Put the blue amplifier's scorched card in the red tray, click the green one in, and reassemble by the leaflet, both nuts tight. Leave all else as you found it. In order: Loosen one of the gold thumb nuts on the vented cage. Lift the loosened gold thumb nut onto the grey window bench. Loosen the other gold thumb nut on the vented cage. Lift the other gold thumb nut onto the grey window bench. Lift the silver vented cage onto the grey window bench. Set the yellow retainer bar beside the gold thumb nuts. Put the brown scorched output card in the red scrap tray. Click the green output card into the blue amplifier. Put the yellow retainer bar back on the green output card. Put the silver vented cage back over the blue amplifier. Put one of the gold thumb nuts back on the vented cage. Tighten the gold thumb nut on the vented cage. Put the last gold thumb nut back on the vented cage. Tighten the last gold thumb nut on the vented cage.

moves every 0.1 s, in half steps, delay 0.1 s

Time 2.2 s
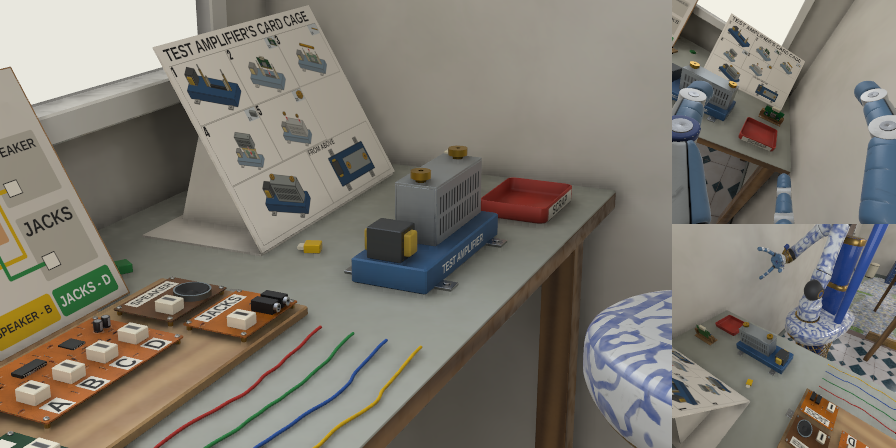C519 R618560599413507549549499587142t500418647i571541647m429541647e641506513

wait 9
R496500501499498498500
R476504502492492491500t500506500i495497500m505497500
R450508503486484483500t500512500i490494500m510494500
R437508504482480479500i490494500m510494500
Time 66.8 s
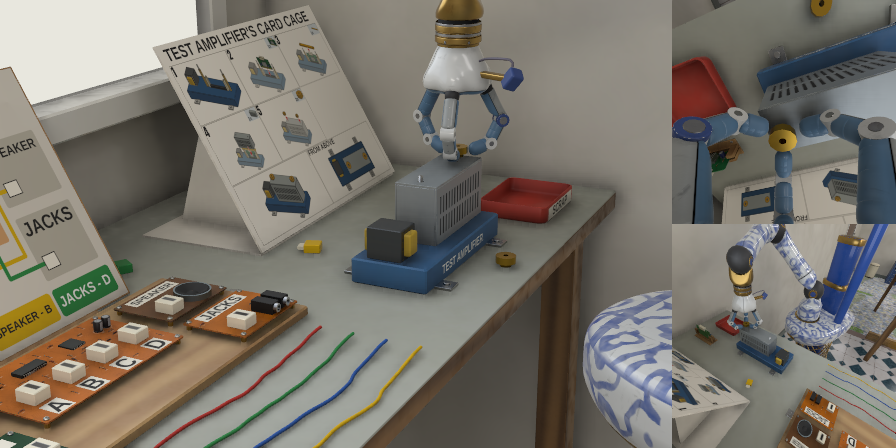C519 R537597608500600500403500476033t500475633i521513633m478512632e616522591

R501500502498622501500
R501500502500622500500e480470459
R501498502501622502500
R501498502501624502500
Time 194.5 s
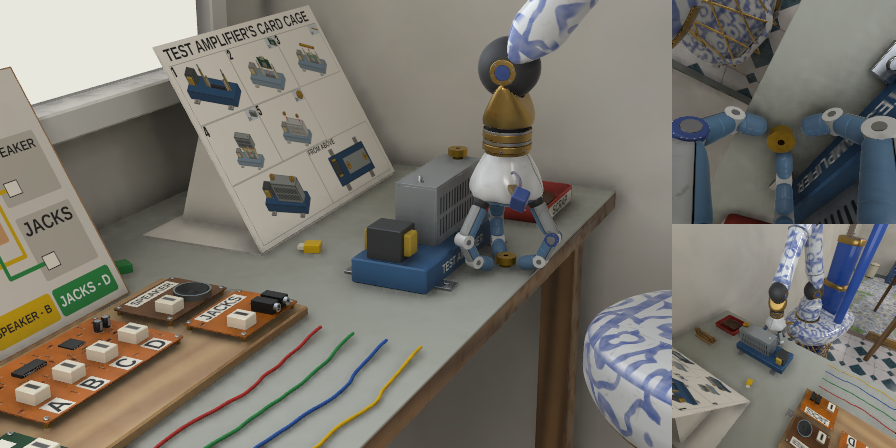C519 R549625578500600500412500548037t500473632i523513632m477513632e600503556

Ri496498500m504498500
R500500500500496500500t500503500i496498500m504498500
R500498500500494500500i496498500m504498500
Rt500503500i496497500m504498500
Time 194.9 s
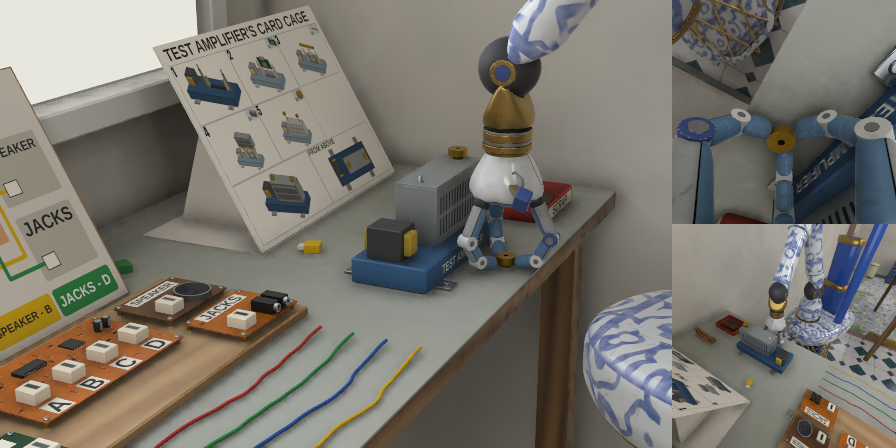C519 R549625578500600500410500544027t500478632i518511632m481511632e600503556

R500498500500496500500t500503500i496497500m504497500
R500488500t500499500i498499500m499500500
R500474500t500501499i497498498m503498498
R500452500t500504497i494497495m507496495
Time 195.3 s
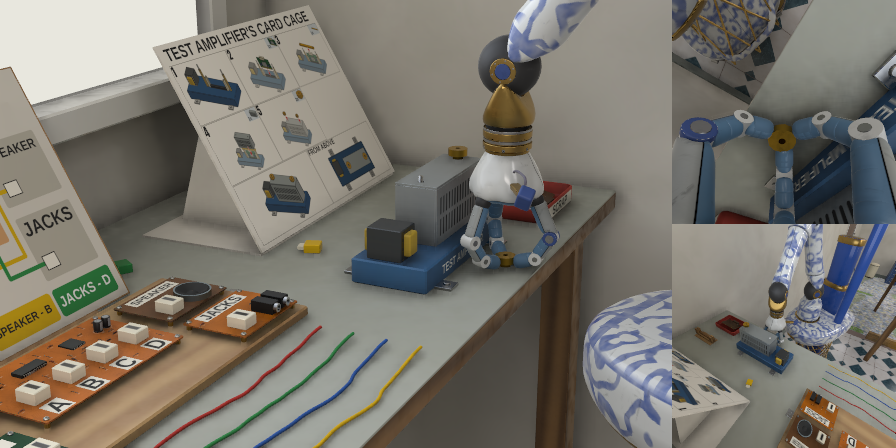C519 R549624578500600500409500542022t500480633i515509633m484510633e601503555

R501434502500498500500t500506497i493496495m508495495
R500418500500490500500t500505497i495497496m506496496
R500414500499478498500t500505497i494497497m506496496
R497424500499446498500t500506497i494496496m507496495
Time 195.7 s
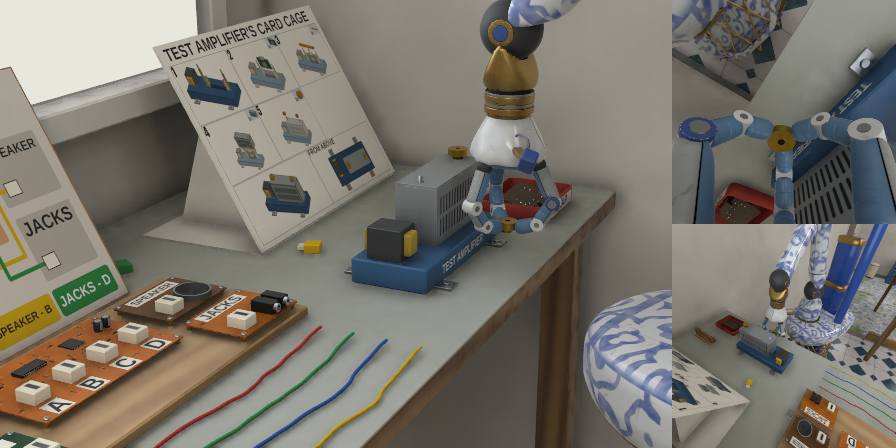C519 R549611578500600500408500539020t500480632i514508631m485509632e605500543

R496442501499414498500i493496496
R493456504499398498500m507495495
R490458503499394498500
R483458502499392498500
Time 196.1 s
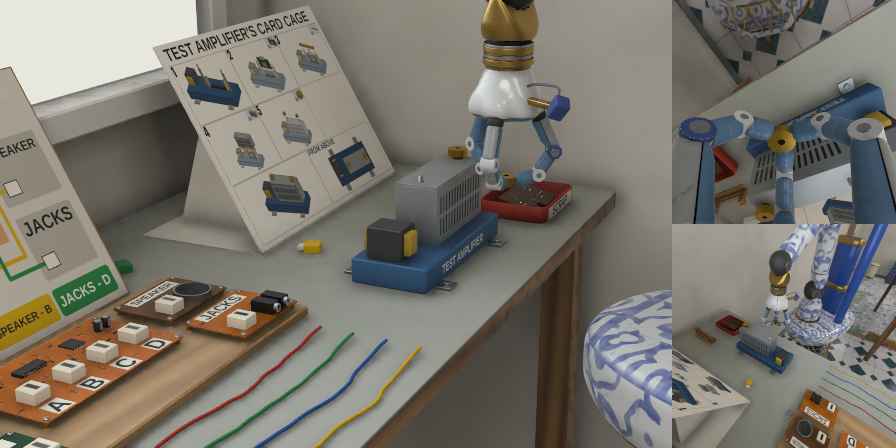C519 R548598579500600500401500487019t500481632i514508631m485509631e606499535

R477462501499392498500
R469472503499394498500
R463480506500392500500
R458490507500394500500
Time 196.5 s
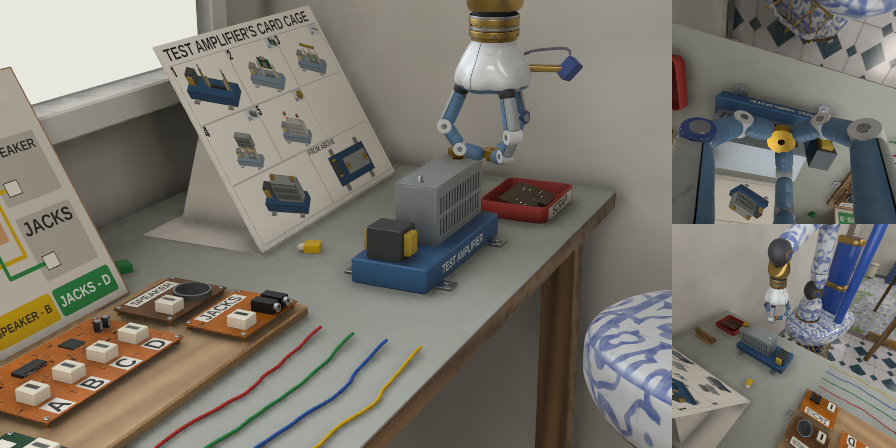C519 R545591579501600499432500427019t500481632i514508631m485509631e606499536

R457496505500394500500
R454498505500394500500
R454500505500396500500e486512551
R454500505498394501500e486514554
